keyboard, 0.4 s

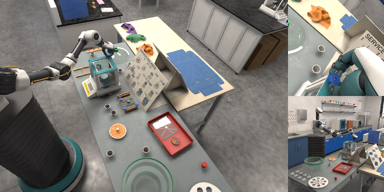R -217 878 1139, -1 100 1, 83 0 56, 17, tips 12 31 124, 25 61 125, 6 64 126, -9 41 57, -21 41 52. Base. Camera 1123, 5 76 64, 100 -6 0

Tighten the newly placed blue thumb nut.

> d1 e28 x15 thumb 2 0 0 ring -1 1 -1
